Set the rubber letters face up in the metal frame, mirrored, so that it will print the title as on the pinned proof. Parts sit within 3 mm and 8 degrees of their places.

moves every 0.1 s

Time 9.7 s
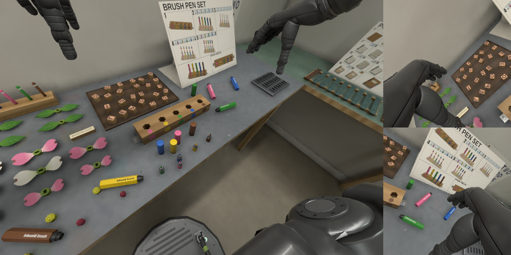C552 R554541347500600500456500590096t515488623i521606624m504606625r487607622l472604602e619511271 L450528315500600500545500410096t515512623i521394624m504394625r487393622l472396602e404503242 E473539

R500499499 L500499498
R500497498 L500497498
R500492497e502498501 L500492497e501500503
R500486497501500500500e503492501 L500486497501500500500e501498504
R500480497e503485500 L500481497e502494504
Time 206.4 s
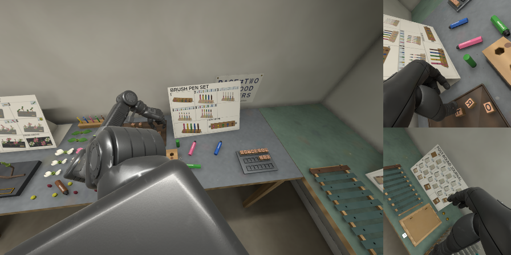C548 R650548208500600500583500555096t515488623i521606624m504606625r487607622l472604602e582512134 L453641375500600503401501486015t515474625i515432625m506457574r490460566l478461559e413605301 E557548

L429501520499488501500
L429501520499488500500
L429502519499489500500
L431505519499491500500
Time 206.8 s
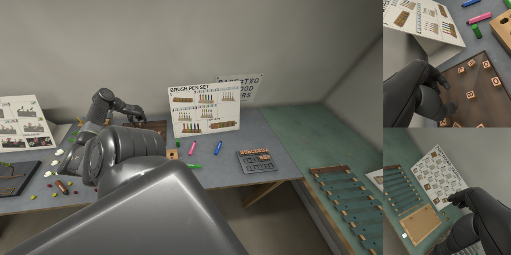C548 R650548208500600500583500555096t515488623i521606624m504606625r487607622l472604602e582511134 L422641383501600501405501469015t515474625i515432625m506457574r490460566l478461559e410600303 E557548

L435513518499492501500
L441522517499493501500
L460529511499495501500
L478529506499497501500
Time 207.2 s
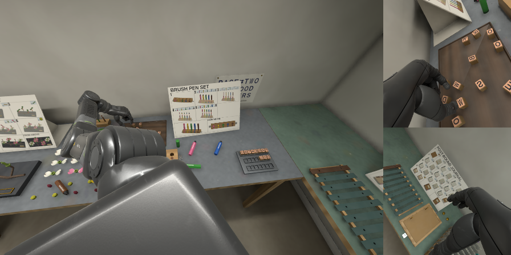C548 R650548208500600500583500555096t515488623i521606624m504606625r487607622l472604602e582511134 L401650389501600500408501461015t515474625i515432625m506457574r490460566l478461559e410593314 E557548

L493520501
L499509500
hold
hold
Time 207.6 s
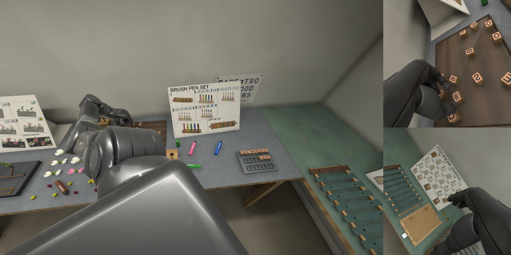C548 R650548208500600500583500555096t515488623i521606624m504606625r487607622l472604602e582511134 L400654389500600500408500460015t515474625i515432625m506457574r490460566l478461559e411593317 E557548

hold
L501499500
hold
L502499500
L503499501
hold
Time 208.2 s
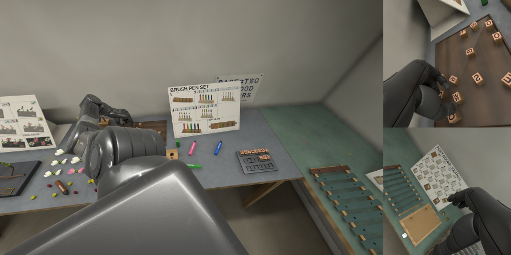C548 R650548208500600500583500555096t515488623i521606624m504606625r487607622l472604602e582511134 L400654389500600500408500460015t515474625i515432625m506457574r490460566l478461559e412593317 E557548

hold
hold
L501504499
L501510499
L501515499
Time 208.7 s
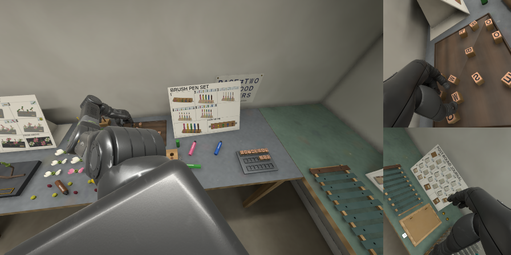C548 R650548208500600500583500555096t515488623i521606624m504606625r487607622l472604602e582511134 L400656389500600499408500460015t515474625i515432625m506457574r490460566l478461559e412594317 E557548

L501515500
L501512500
L501508500
L501504500
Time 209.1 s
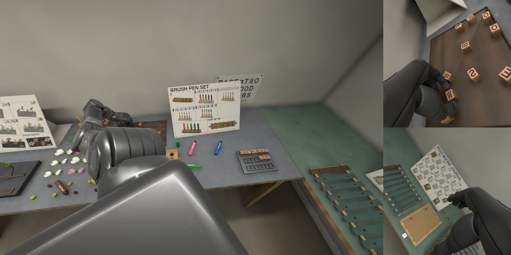C548 R650548208500600500583500555096t515488623i521606624m504606625r487607622l472604602e582511134 L400661389500600499408500460015t515474625i515432625m506457574r490460566l478461559e414594320 E557548

hold
hold
hold
L501498500500499500500t500494500i500504501
hold
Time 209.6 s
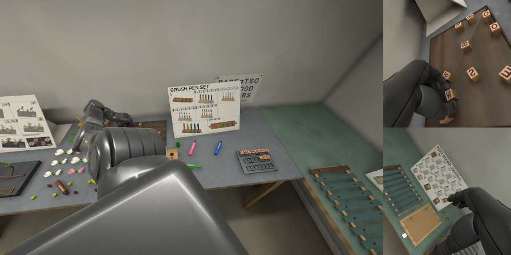C548 R650548208500600500583500555096t515488623i521606624m504606625r487607622l472604602e582511134 L400661389500600500409500460011t515471625i515434626m506457574r490460566l478461559e414594320 E557548

Lt500494500i500505500
L501499499501499500500t500495500i501507500
Lt500498499i500504499
L501497499t501487495i502515495m500500499r500500498l501500499
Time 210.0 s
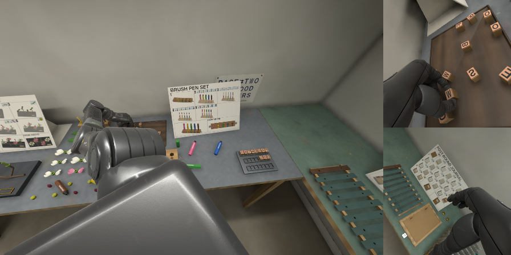C548 R650548208500600500583500555096t515488623i521606624m504606625r487607622l472604602e582511134 L400661389500600500409501459007t515468625i515437626m506457574r490460566l478461559e414595318 E557548

L501488500t503474490i505526489m500500497r500500497l501500497
L502474500499501501500t504466484i506532484r500500497
L504456500500500501500t504467485m500500497r500500497l501500497
L509443498500498500500t504467485m500500497r500500497
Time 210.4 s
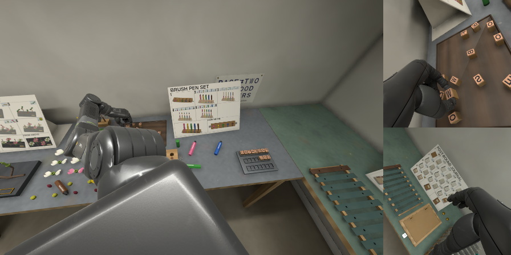C548 R650548208500600500583500555096t515488623i521606624m504606625r487607622l472604602e582511134 L401653389500600500409500459004t515467624i516438625m506456571r490460563l479461556e411594315 E557548

L520438494500496499500i506532484m500500497r500500497l501499498
L532440491499496500500m500500497r500500497l500500498
L547452487499495500500
L559467484500494500500m500500497r500499497l500500498
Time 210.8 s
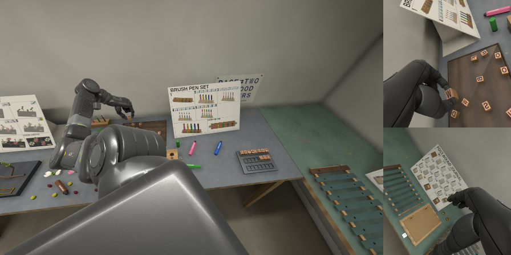C548 R650548208500600500583500555096t515488623i521606624m504606625r487607622l472604602e582511135 L414629385499600500412499453005t515467624i515438625m506456567r490460559l479461554e407594306 E557548

L568483482500493499500e503518473
L570493481500493499500m500500497l500499499
L572498481499493499500
L572499481500492499500m500499498r500499499l500499499
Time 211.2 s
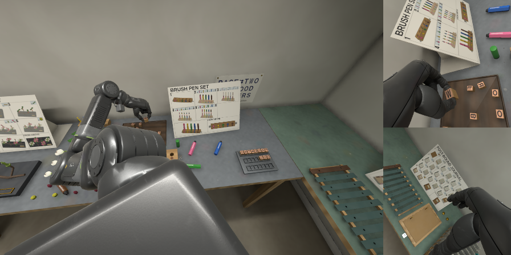C548 R650548208500600500583500555096t515488623i521606624m504606625r487607622l472604602e582511135 L440626378499600500416499445005t515467624i515438625m507456564r490459557l479460552e408601296 E557548

L572500481500492499500
L571500481500491499500
L571500481500491499500r499499499l500499499
L571499481500490499500
